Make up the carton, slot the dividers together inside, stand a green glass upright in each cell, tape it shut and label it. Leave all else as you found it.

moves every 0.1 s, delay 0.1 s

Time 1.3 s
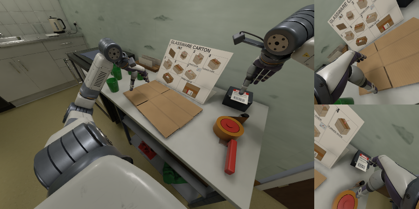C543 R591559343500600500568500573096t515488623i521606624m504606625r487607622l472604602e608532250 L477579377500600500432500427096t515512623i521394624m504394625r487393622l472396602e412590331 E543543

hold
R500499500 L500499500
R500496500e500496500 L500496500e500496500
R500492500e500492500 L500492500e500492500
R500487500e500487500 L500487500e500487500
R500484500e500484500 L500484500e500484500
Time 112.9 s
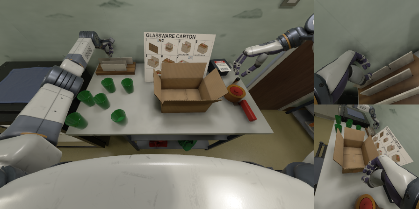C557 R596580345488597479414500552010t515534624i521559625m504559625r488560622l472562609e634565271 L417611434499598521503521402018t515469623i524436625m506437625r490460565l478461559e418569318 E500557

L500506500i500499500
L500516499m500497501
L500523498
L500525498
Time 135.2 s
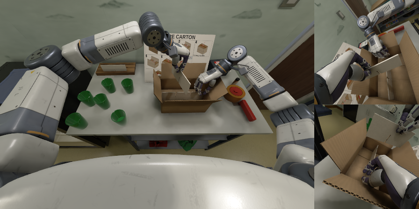C557 R565616345500597476400499498010t515534624i521559625m504559625r488560622l472562609e619583287 L527583354511599504411512457000t515461625i525449626m507447625r490457556l478458551e421554321 E500557

L501533500500501500500
L501524500500506500500e500511499
L502515501500511500500
L502507501500515500500
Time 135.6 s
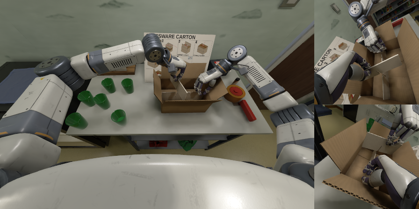C557 R565616345500597476400500498010t515534624i521559625m504559625r488560622l472562609e619583287 L527598354510599503410511457000t515461625i525449626m507447625r490457556l478458551e421561321 E500557

L503502501500516500500
L502500500500511500500
L501500500
hold
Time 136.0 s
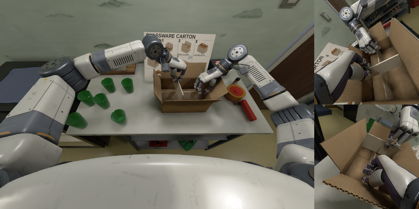C557 R565615345500597476400500498010t515534624i521559625m504559625r488560622l472562609e619583287 L528600354510599502404510474000t515461625i525449626m507447625r490457556l478458551e423562321 E500557

hold
hold
L502500500500505500500
L503501500500509500500
L503504500500509500500
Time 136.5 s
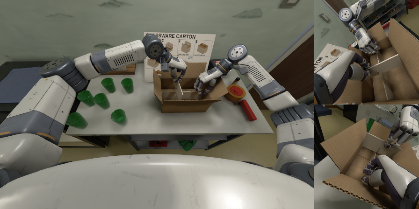C557 R565615345500597476400500498010t515534624i521559625m504559625r488560622l472562609e619583287 L528600354510599501403510478000t515461625i525449626m507447625r490457556l478458551e424563321 E500557

L501508500500506500500
L500511500
L500513500
L500516499
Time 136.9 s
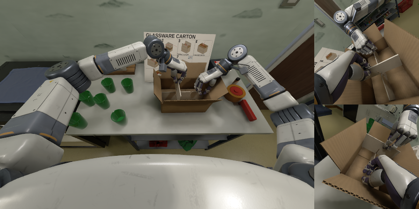C557 R565615345500597476400500498010t515534624i521559625m504559625r488560622l472562609e619583287 L529602354511599500401511487000t515461625i525449626m507447625r490457556l478458551e425565321 E500557

L500518499t503484494m499505498
L500516500e500504499
L500514501
L500512500
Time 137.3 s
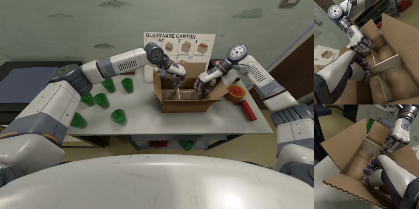C557 R565615345500597476400500498010t515534624i521559625m504559625r488560622l472562609e619583287 L529609354511599500401510487000t515461625i525449626m506446625r490457556l478458551e425568320 E500557

L500512500
L500507500
hold
hold
